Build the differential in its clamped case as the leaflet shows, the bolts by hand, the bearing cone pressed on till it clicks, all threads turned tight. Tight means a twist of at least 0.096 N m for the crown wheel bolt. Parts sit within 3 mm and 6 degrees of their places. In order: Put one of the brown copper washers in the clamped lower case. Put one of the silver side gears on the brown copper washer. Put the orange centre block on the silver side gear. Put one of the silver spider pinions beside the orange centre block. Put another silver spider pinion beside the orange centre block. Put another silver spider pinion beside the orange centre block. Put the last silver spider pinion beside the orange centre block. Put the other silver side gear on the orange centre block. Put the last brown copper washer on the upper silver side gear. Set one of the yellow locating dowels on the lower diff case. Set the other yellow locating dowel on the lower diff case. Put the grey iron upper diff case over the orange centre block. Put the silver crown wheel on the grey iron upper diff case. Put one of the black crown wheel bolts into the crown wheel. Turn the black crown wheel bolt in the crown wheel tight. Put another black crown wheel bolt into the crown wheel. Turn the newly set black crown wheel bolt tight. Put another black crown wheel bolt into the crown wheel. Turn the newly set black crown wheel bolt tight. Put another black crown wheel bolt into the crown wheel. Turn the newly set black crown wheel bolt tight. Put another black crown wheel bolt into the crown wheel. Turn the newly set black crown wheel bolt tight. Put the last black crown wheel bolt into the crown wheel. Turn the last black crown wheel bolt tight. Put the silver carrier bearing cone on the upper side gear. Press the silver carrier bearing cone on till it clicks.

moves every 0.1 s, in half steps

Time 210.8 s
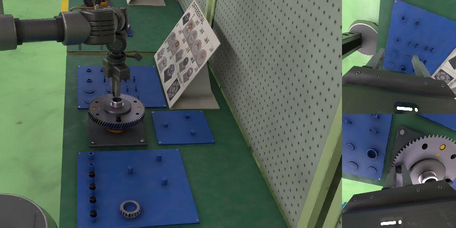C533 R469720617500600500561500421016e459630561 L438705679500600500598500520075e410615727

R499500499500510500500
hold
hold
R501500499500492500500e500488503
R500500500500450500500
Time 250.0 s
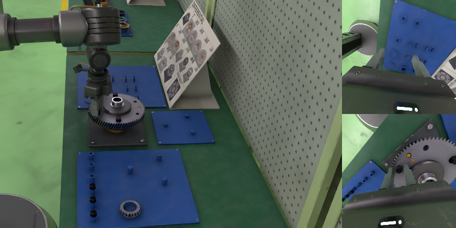C533 R457720585500600500520500598027e465617535 L438705679500600500598500520075e410615727

R500500500500372500500
R500500500500372500500e497478508
R500498500501372499500
R500498500501374501500e494472514
R500500500500374500500
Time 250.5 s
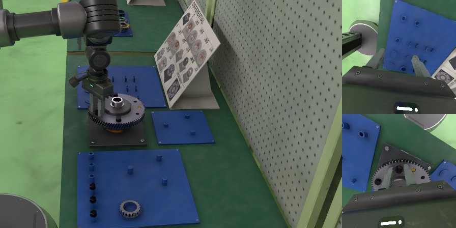C533 R457719585500600500420500560027e464611538 L438705678500600500598500520075e410615727

R500500500500372500500
R499500499500372500500e500498500
R500498497500372500500
R499500499500372500500e500498500
R500500500500374500500e502504496
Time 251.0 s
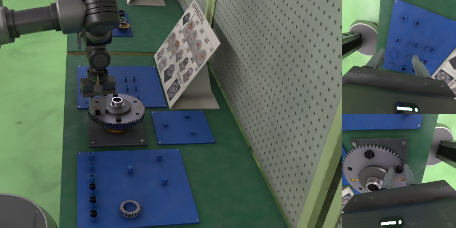C533 R457719585501600500411500454027e463608540 L438705678500600500598500520075e410615727

R499500501499376501500
R500500500499396501500
R500498500500420500500
R500500500500452500500
R500500500500474500483
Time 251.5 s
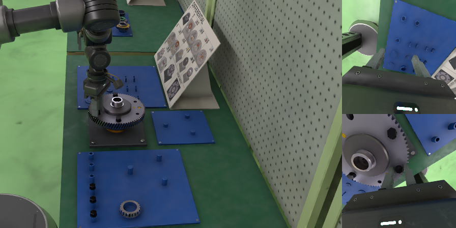C533 R456719585500600500473500404027e463607541 L438705679500600500598500520075e410615727

hold
hold
hold
hold
hold
R500500500500550500494
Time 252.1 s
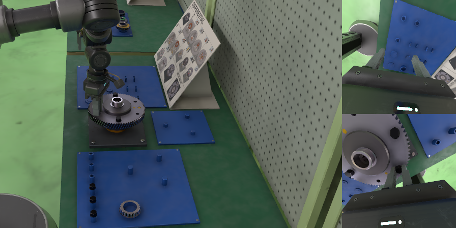C533 R457719585500600499477500403016e463607541 L438705679500600500598500520075e410615727

R500500500500600500500
R500500500500624500500e507518483
R500500500501626499500
R500500500501626499500
R500500500500628500500e505518485
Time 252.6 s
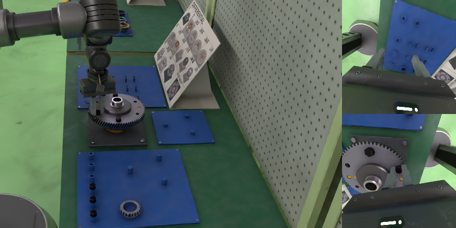C533 R457720585500600500406500467016e464613537 L438705679500600500598500520075e410615727

R500500500500628500500
R500500500500628500500
R500500500500626500500
R500500500500626500500e503520489
R500500500500628500500
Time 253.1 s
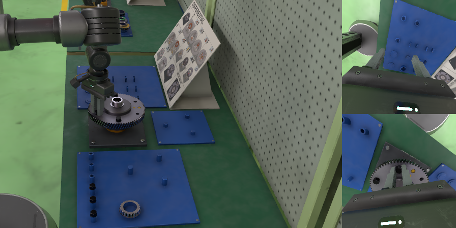C533 R456720585500600500430500571016e465618534 L438705678500600500598500520075e410615727

R500500500499626499500
R500500500499626499500
R500500500500626500500e502514493
R500500500500628500500
R501500499500628500500
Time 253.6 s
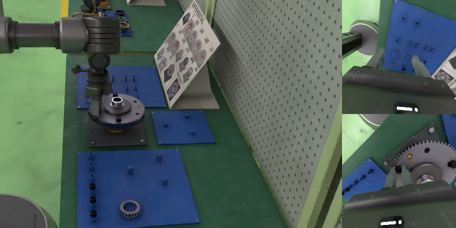C533 R456720585500600500534500594016e466623532 L438705678500600500598500520075e410615727

R501500499500626500500
R501500499500626500500e500498503 Le499500501
R501500499500626500500
R500500500499628499500e501504501
R500500500500628500500e500496503 Le500502500
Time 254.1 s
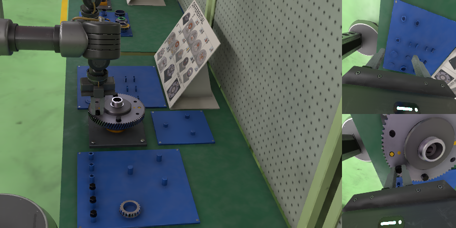C533 R457720585500600500600500510016e466626531 L438705679500600500598500520075e410615727

R500500500500622500500e500486506
R500500500500604500500
R500500500500580500500
R500500500500550500500
R500500500500526500511
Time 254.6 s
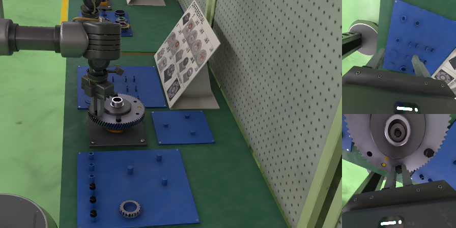C533 R457720585500600500576500435016e466626531 L438705678500600500598500520075e410615727

hold
hold
hold
R499500499500492500500
R499500499500450500500
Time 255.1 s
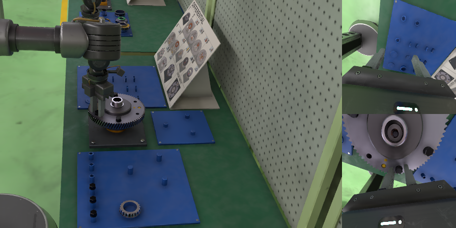C533 R457720585500600500574500433027e466626531 L438705679500600500598500520075e410615727

R500498500500404500500e500478506
R500498500500380500500
R500498500500374500500
R499500499500372500500
R500500500500372500500e496476514
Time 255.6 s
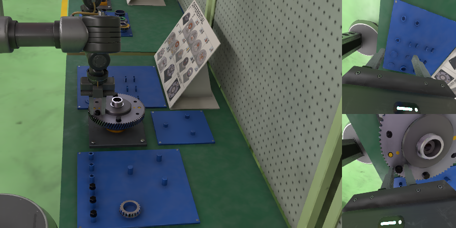C533 R457720585500600500597500525027e466622532 L438705679500600500598500520075e410615727

R500500500500372500500
R500500500500372500500
R500500500500374500500
R500500500500374500500e497476511
R500498500500374500500
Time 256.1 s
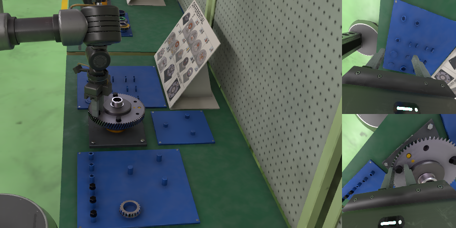C533 R457720585500600500520500598027e465616535 L438705679500600500598500520075e410615727

R499498499500372500500
R500500500500372500500e495476515
R500500500500374500500
R500498500500374500500
R500500500501374501500
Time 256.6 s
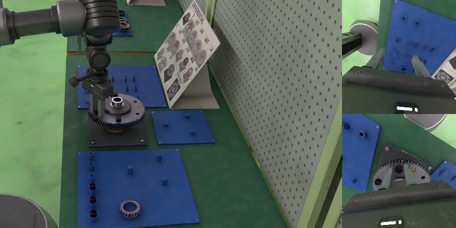C533 R457720585500600500420500560027e463610539 L438705679500600500598500520075e410615727

R500500500500372500500e498494504
R500500500500372500500
R499500499500372500500e500498500
R500500500500374500500e502502496
R500500500500374500500
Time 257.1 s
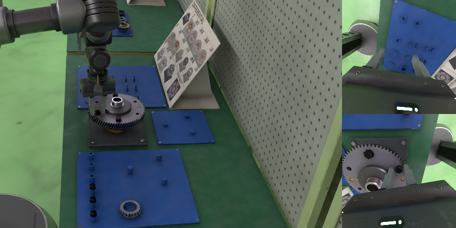C533 R456720585500600500412500453027e463609540 L438705679500600500598500520075e410615727

R501500499500378500500e502504493
R499498499500396500500
R499500499499422501500
R500498500500450500500
R500500500500474500483
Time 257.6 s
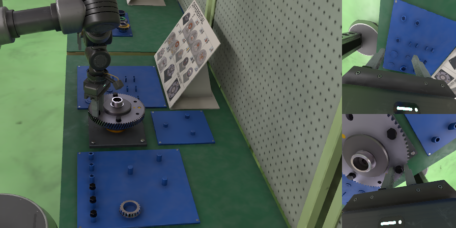C533 R457720585500600500473500404027e463609540 L438705678500600500598500520075e410615727

R500500500500490500500
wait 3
R500500500500500500493
hold
hold
R500500500500550500500
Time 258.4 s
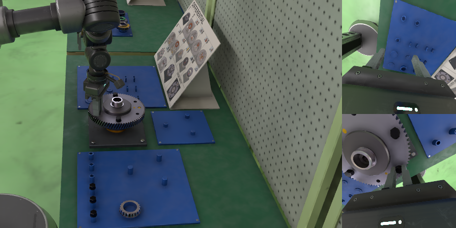C533 R457720585500600500477500403016e463608540 L438705679500600500598500520075e410615727

R500500500500600500500
R500500500500624500500
R500500500500626500500
R500500500500628500500
R500500500500628500500e505520485
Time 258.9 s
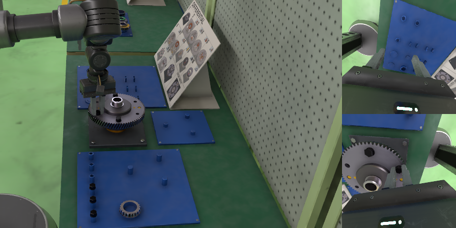C533 R457720585500600499406500467016e464614536 L438705678500600500598500520075e410615727

R500500500500628500500
R500500500500626500500
R500500500500626500500e503518489
R500500500500628500500
R500500500500628500500
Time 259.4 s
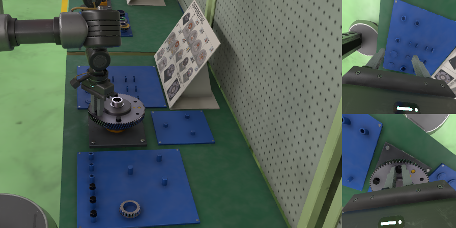C533 R456720585500600500430500571016e465620533 L438705679500600500598500520075e410615727

R500500500499626499500
R500500500499626499500e503516492
R501500499500626500500
R501500499500626500500
R501500499499626499500e502512496
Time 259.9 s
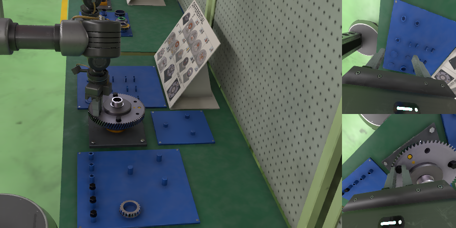C533 R456720585500600500534500594016e466625531 L438705679500600500598500520075e410615727

R501500499499628499500e500492506
R501500499500626500500
R501500499500626500500e500504500 Le500502500
R501500499500628500500e498494504 Le500498500
R501500499500628500500
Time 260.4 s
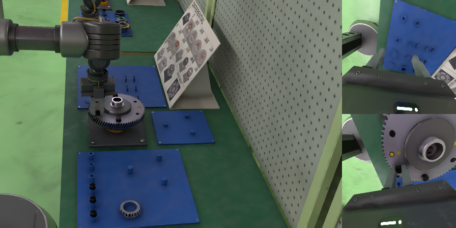C533 R456720585500600500599500510016e466625531 L438705679500600500598500520075e410615727

R501500499499624499500e501508499
R500500497500602500500
R500500497500578500500e500496503 Le500502500
R499500499500550500500e500484506
R499500499500526500511
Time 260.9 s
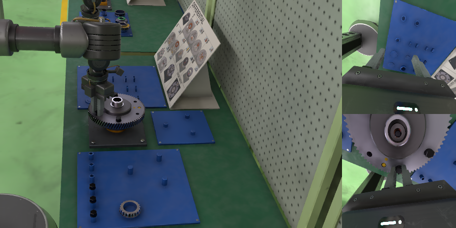C533 R457720585500600500576500434016e466626531 L438705679500600500598500520075e410615727

hold
Re498494504
Le500498497
R500500500500492500500
R500498500500450500500
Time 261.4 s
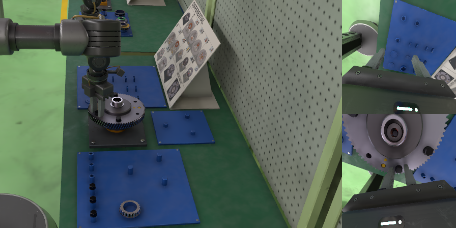C533 R457720585500600500574500433027e466624531 L438705679500600500598500520075e410614727

R500502500500404500500
R500500500500378500500e498478510
R500500500500374500500
R500498500500372500500
R500498500500372500500e496476514
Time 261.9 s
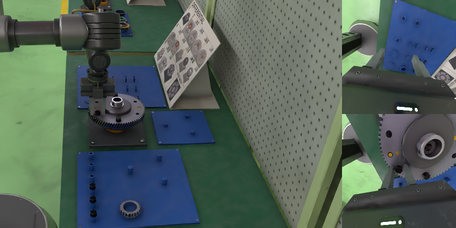C533 R457720585500600500597500525027e465620533 L438705679500600500598500520075e410614727

R500498500500372500500
R499500499500374500500
R499500499500374500500e495478512
R500500500500372500500
R500500500500372500500
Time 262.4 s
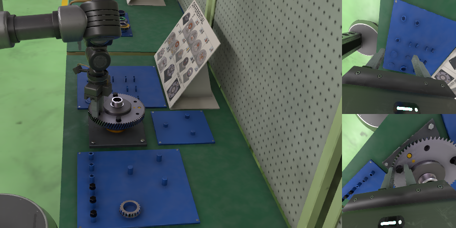C533 R457720585500600500519500598027e464614537 L438705678500600500598500520075e410615727

R500498500500374500500e495478515
R500500500500374500500
R500500500500374500500
R499500499500374500500e499496501
R500498500501372501500
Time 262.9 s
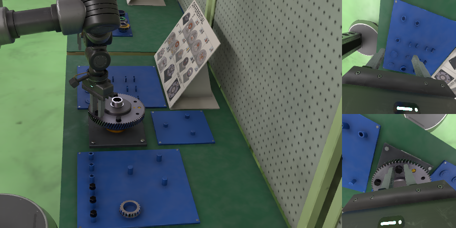C533 R456720585500600499420501560027e463610540 L438705679500600500598500520075e410615727

R501500499501374501500e500498497
R500500500500372500500e501502499
R500500500500374500500
R500500500500374500500e500502500
R500498500500372500500
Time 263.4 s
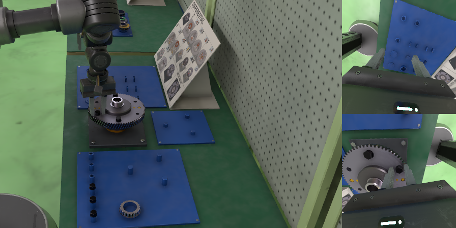C533 R457720585500600500411500454027e463609540 L438705679500600500598500520075e410615727

R499500499500376500500
R500500500500396500500
R499500501500420500500
R500500500500450500500
R500500500500474500483
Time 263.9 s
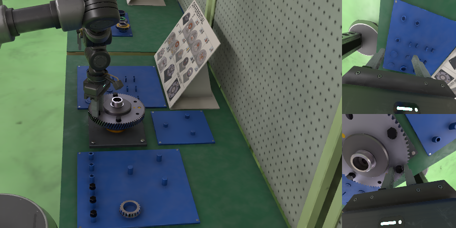C533 R457720585500600500473500404027e462607542 L438705679500600500598500520075e410615727

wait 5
R500500500500500500494
hold
hold
hold
hold
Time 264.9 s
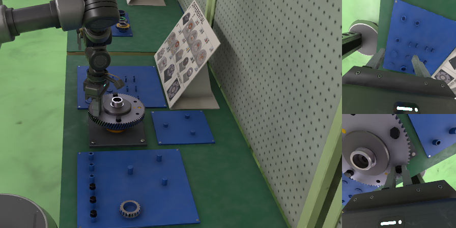C533 R457720585500600500477500403016e462607542 L438705679500600500598500520075e410615727

R500500500500546500500
R500500500500592500500
R500500500500616500500
R500500500500616500500
R500500500500618500500e505518488
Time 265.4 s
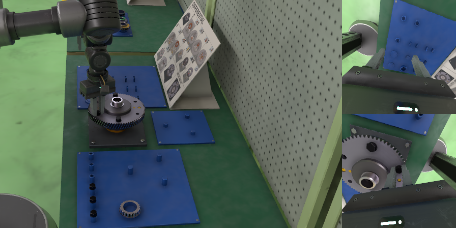C533 R457720585500600499413500451016e464611539 L438705678500600500598500520075e410615727

R500500500500618500500
R500500500500618500500
R500500500501618499500
R500500500501616499500e503518489
R500500500500616500500
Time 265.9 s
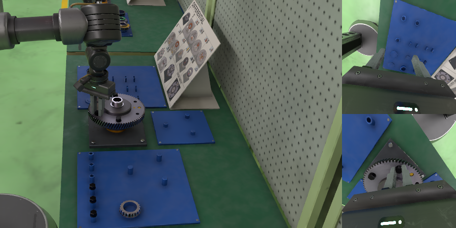C533 R456720585500600500413500550016e465616535 L438705678500600500598500520075e410614727

R500500500500616500500
R500500500500618500500
R500500500500618500500e502516493
R500500500500618500500
R500500500500618500500
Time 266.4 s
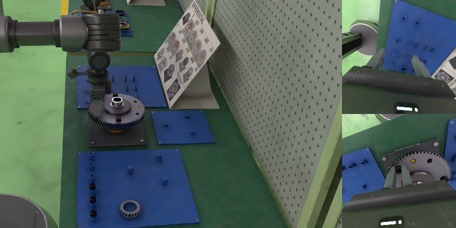C533 R456720585500600500499500600016e465621533 L438705679500600500598500520075e410615727

R500500500500618500500
R501500499500618500500
R501500499500614500500e502514496 Le499500501
R501500499499604499500
R500500500500592500500e500498500
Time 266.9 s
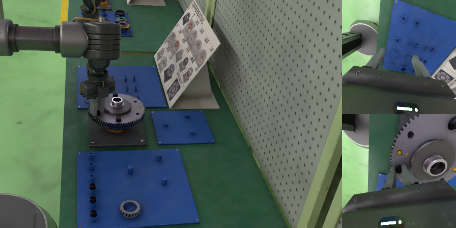C533 R456720585500600500583500556016e466626531 L438705679500600500598500520075e410615727

R501500499500580500500e500488503
R500500500500572500500
R501500499500562500500
R501500499500548500500
R500500500500528500500
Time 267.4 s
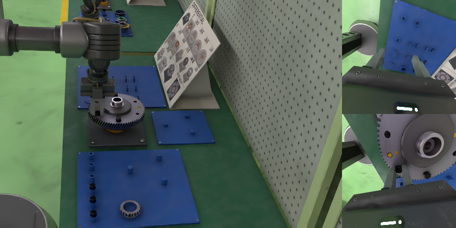C533 R457720585500600500600500507017e466626531 L438705679500600500598500520075e410615727

R500500500500512500500
hold
hold
R500500500500502500510
R500500500500502500509
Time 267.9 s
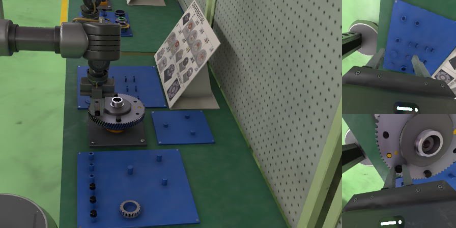C533 R457720585500600500600500505026e466626531 L438705678500600500598500520075e410615727

hold
hold
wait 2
R500474500
R500448497500496500500e497446497
R503434476500482500500e496428474
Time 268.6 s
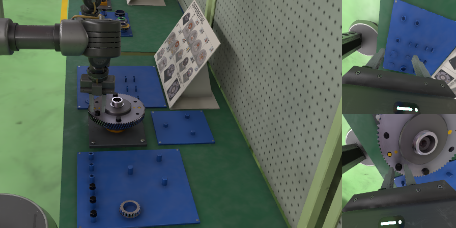C533 R457716585500600500600500505026e466622530 L438705678500600500598500520075e410614727

R503438449500464500500
R503462419500444500500
R507486400500430500503
R507500391499424501500
R507500391499422501500e479486398
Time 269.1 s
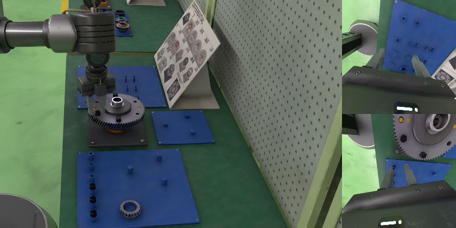C533 R458707565500600500585500552029e463612510 L438705678500600500598500520075e410615727

R506500393500422500500
R506500393500422500500
R507500391500422500500
R509502390500420500500
R507504391500420500503e449502404
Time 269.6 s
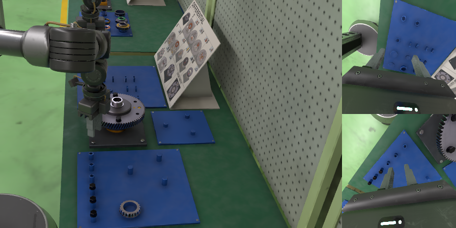C533 R460707537500600500532500595029e454612483 L438705678500600500598500520075e410615727

R507508397499420499500e448502415
R506520408499422499500
R504538418499422499500
R504558432500422500500
R503572446500426500500e479554468
